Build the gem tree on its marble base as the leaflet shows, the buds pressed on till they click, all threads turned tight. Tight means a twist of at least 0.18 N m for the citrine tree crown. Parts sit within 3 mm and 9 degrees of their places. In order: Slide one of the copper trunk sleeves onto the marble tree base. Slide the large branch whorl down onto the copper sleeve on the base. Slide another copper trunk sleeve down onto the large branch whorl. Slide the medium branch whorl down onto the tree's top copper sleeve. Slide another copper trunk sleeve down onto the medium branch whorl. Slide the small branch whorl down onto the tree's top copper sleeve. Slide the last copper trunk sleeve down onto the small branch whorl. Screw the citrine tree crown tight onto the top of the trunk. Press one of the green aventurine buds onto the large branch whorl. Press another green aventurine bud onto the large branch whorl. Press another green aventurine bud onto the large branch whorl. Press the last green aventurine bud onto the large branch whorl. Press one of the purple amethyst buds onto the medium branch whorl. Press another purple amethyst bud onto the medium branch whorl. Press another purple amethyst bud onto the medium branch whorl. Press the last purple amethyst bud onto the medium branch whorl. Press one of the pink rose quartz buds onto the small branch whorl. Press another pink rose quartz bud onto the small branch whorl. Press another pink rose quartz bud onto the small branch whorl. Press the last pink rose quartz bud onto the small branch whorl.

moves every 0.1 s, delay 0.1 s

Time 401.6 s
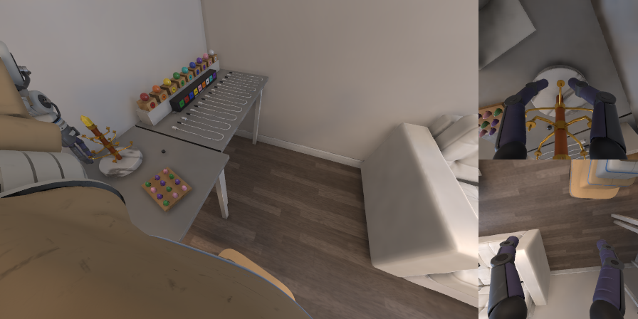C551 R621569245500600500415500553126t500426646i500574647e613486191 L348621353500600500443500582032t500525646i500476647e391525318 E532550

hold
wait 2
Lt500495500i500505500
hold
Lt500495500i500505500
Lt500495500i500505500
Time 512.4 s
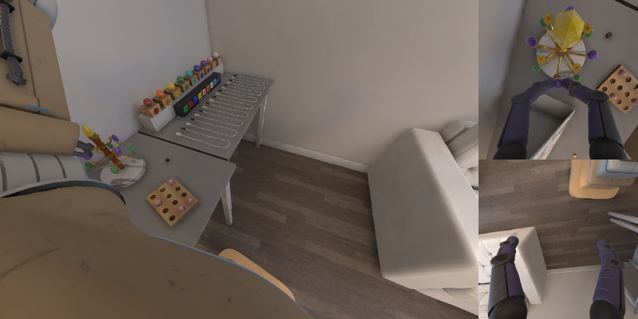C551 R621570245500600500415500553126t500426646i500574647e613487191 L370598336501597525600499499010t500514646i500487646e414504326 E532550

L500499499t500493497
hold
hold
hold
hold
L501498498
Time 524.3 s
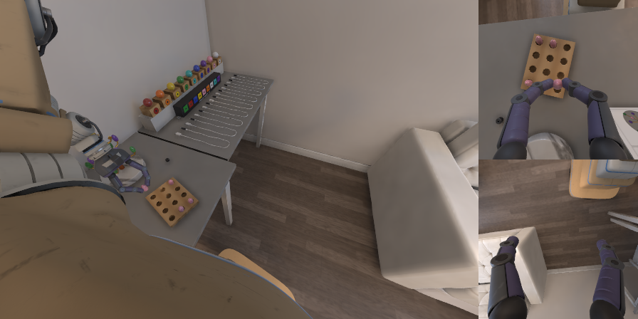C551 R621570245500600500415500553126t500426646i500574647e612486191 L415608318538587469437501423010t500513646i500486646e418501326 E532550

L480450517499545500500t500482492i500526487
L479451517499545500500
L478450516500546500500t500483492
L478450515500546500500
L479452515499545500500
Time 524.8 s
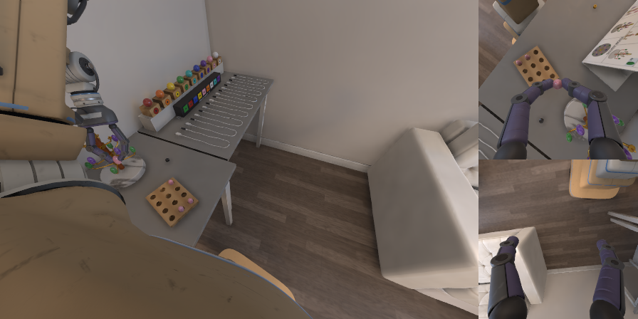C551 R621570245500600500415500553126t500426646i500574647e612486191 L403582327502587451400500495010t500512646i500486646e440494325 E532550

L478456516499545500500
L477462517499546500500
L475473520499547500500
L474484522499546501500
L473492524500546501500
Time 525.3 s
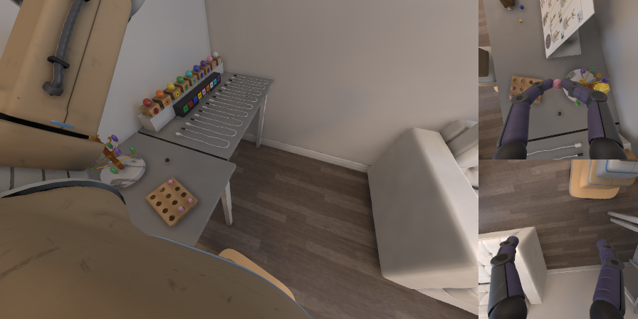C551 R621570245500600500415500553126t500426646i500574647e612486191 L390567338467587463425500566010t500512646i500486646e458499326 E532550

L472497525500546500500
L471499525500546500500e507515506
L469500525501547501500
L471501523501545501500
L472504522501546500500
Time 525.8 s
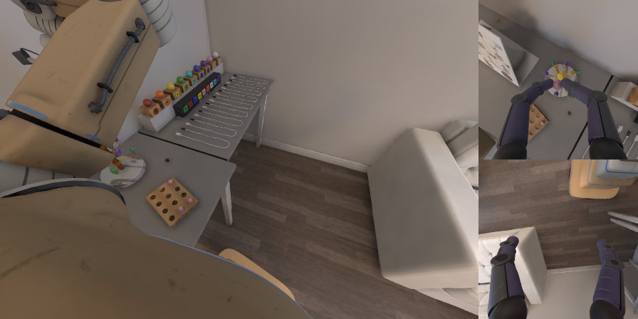C551 R621570245500600500415500553126t500426646i500574647e612486191 L374567353450587501502500600010t500512646i500486646e459507330 E532550

L478514516501543500500
L483525511501541500500
L491531504501535500500
L496534499501529500500
L499527497501520500500
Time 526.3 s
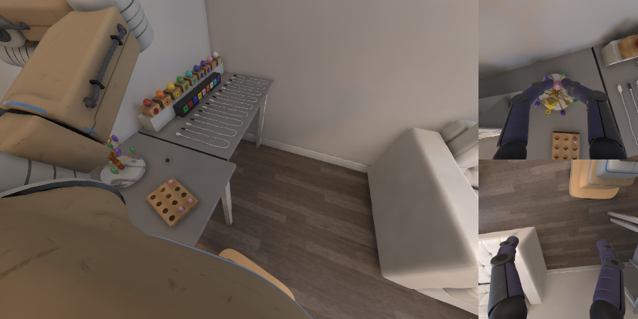C551 R621570245500600500415500553126t500426646i500574647e613486191 L367582359463587534569500573010t500512646i500486646e446511334 E532550

L501517497501512500500
L501508497500506500500t500486493i500523489
L501502498500502500500t500491496i500515494
Lt500493497i500513495
L500498498
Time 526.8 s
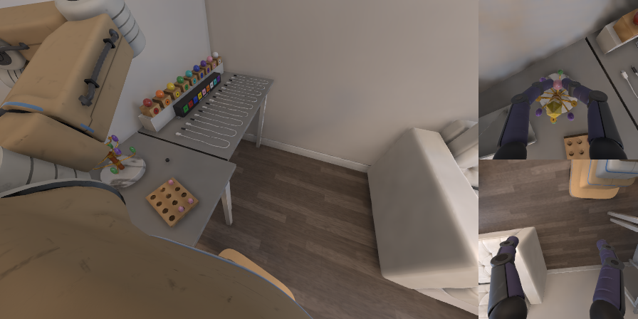C551 R621570245500600500415500553126t500426646i500574647e612486191 L368586359466586537574500567011t500513646i500486646e442513335 E532550

L499499498i500512495
L499503500
L499506501
L499507501
L499507500
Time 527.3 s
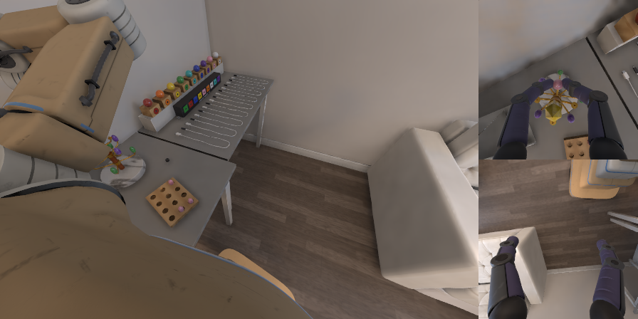C551 R621570245500600500415500553126t500426646i500574647e612486191 L367589360466586537574500567011t500513646i500486646e442515336 E532550

L499507499
L500506498
L500505498
L500504498
L500502499
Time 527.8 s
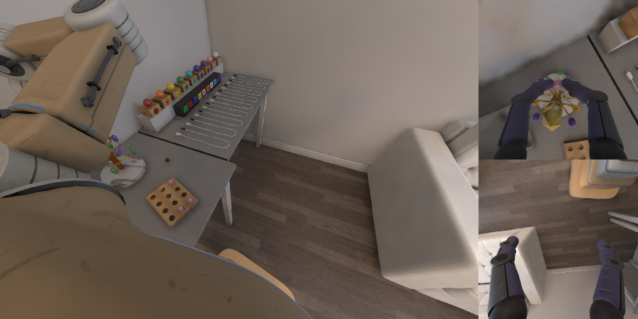C551 R621570245500600500415500553126t500426646i500574647e612487191 L367593360466586537574500567011t500513646i500486646e441518336 E532550

hold
Lt500490496i500515494
Lt500488495i500518493
Lt500484493i500524489
L500504499t500476487i500535480
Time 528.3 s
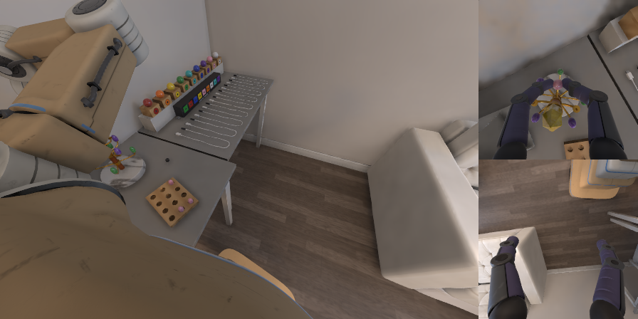C551 R621570245500600500415500553126t500426646i500574647e612487191 L367593360466586537574500567010t500513646i500486646e441518337 E532550

L500508499t500470482i500541472
hold
L500505498i500541472
L500500498t500472484
L500495498
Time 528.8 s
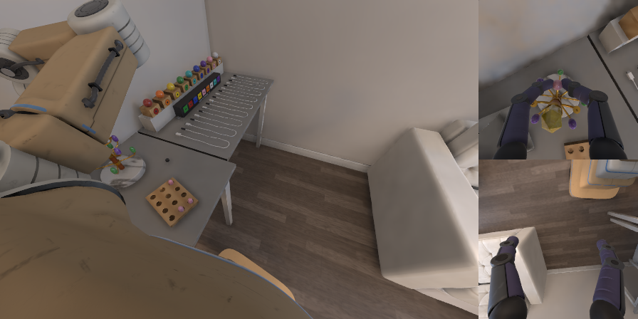C551 R621570245500600500415500553126t500426646i500574647e612487191 L367593360466586538574500567009t500512645i500487645e441518337 E532550

L500495498
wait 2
Lt500478488i500533481
Lt500492497i500512495
Lt500501500i500499500
Lt500503500i500497500
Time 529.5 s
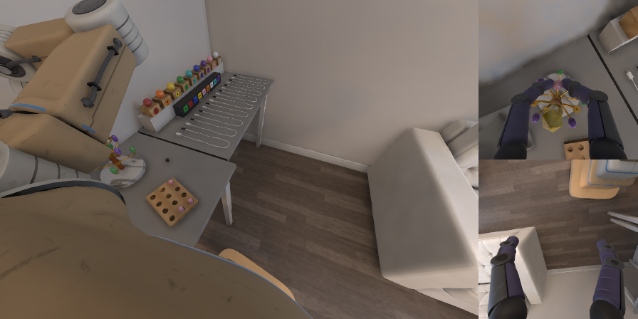C551 R621570245500600500415500553126t500426646i500574647e613486191 L367592359466586537574500567013t500514646i500485646e441518336 E532550

Lt500504500i500495500
Lt500509500i500491500
Li500493500
Lt500505500
hold
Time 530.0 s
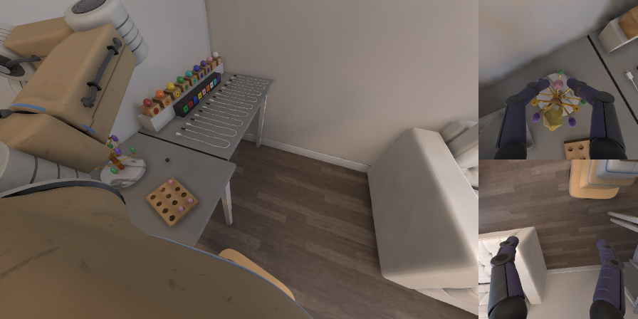C551 R621570245500600500415500553126t500426646i500574647e612486191 L367592359466586537574500567030t500523646i500477646e441517336 E532550

hold
L501494499e501494498
L502488500500500499500
L505478503498500498500
L509470506497500497500
L516465509495501496500
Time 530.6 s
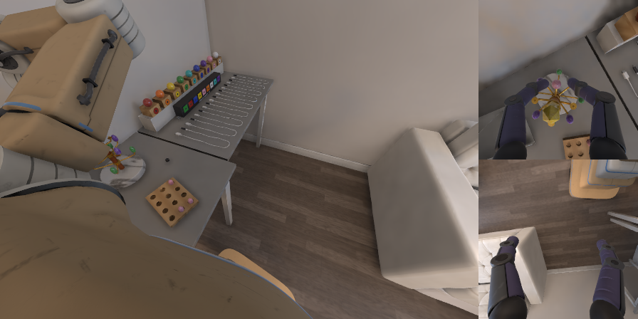C551 R621569245500600500415500553126t500426646i500574647e612486191 L369584361468588535574500567030t500523646i500477646e443511334 E532550

L523463509493502494500e508468486
L529474502492503493500e509471486
L534489494492504493500e513483490
L540505485492507493500e519489491
L544516479492508493500e523495494
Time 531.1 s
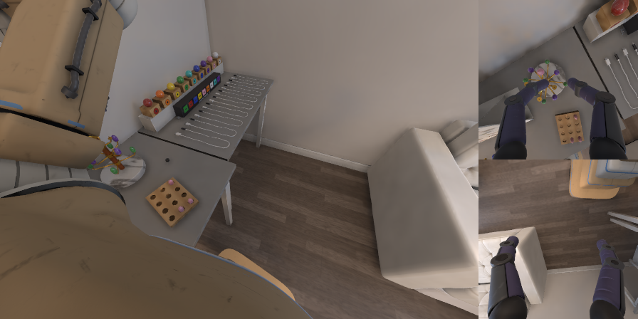C551 R621570245500600500415500553126t500426646i500574647e612487191 L384574362480595525578500563030t500523646i500477646e450499328 E532550

L545522475492509494500e526504497
L546524474491509494500e527504496
L545524474491509494500e524501494
L544525473491509494500e524505495
L541527471490509494500e523514499
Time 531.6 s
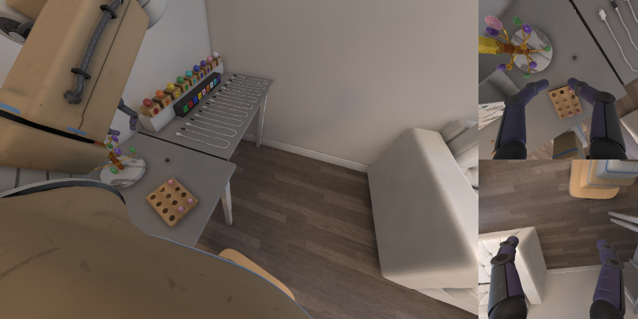C551 R621570245500600500415500553126t500426646i500574647e612487191 L411589347494599511588500547030t500523646i500477646e463501325 E532550

L536529470489508495500e521516500
L533532467488508495500e518520502
L529534466488508495500
L528535465488508495500
L527535465488507495500
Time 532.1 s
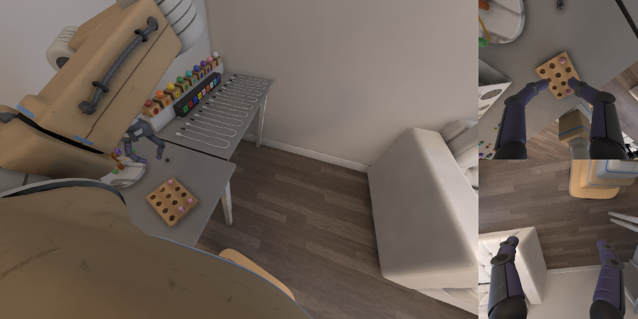C551 R621570245500600500415500553126t500426646i500574647e612486191 L430607328503599489595501533030t500523646i500477646e474513326 E532550

L527534465488507495500
L526533465488507496500
L524530467489506497500
L520524472490504497500
L514516479493502498500
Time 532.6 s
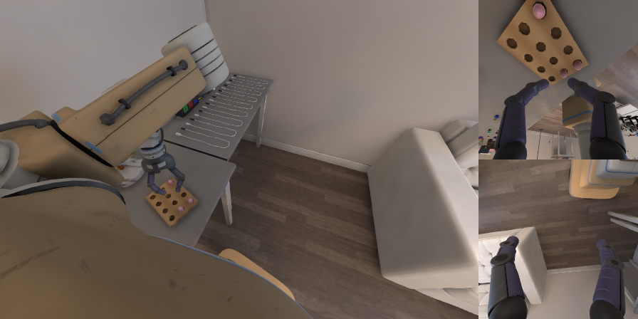C551 R621570245500600500415500553126t500426646i500574647e612486191 L442623312507595469598500522030t500523646i500477646e482529325 E532550

L508509487496501499500
L504504494498501499500
hold
hold
hold
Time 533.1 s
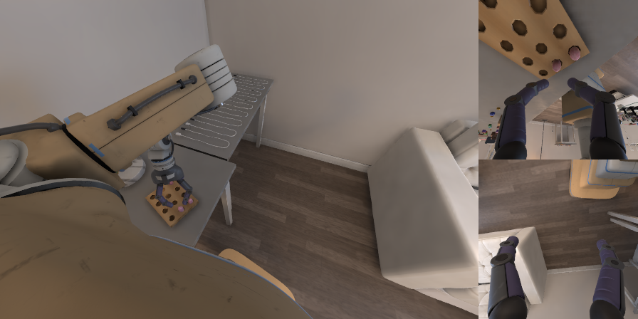C551 R621570245500600500415500553126t500426646i500574647e612486191 L446627307507593464598500520030t500523646i500477646e483532325 E532550

hold
hold
L498499500
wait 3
L499503500
L499507499
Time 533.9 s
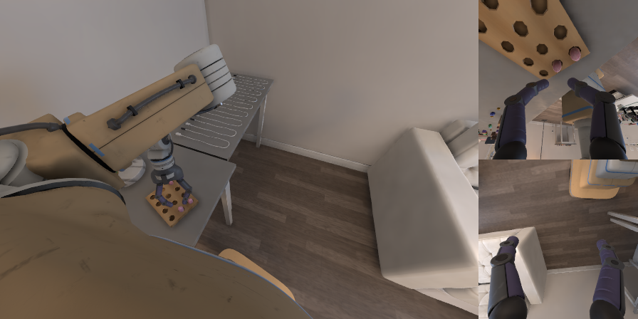C551 R621570245500600500415500553126t500426646i500574647e612486191 L446628307507593464598500520030t500523646i500477646e483533325 E532550

L499512499
L499515499
L498516499e497511502
L498514499e497509502
L499510500
